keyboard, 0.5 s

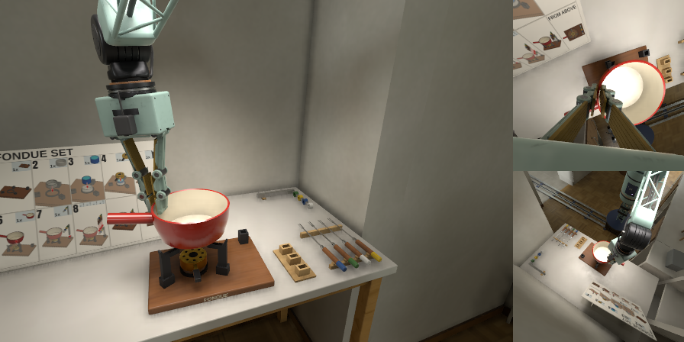R -220 290 569, 10 99 -1, 99 -11 -12, 8. Camera 1200, 1 34 94, 100 -3 0

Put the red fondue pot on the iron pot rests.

> a1 f9 x8
